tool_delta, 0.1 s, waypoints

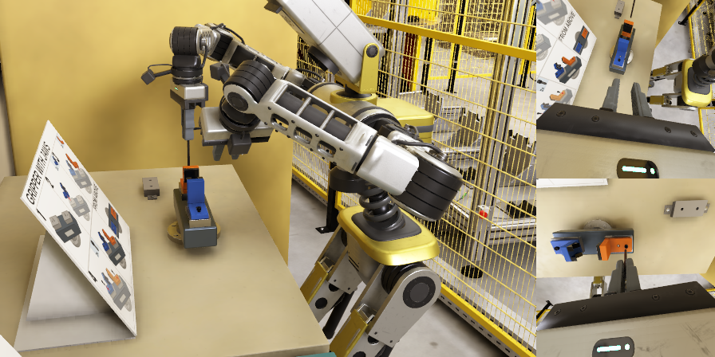R -172 402 1324, 0 100 0, -42 -1 91, 4. L -65 339 1011, -20 71 67, 96 0 29, 22. Base. Camera 611, 1 36 93, 100 -3 0

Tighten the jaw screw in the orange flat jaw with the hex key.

R499501512500500499496 L501500501501500499500 B500500500
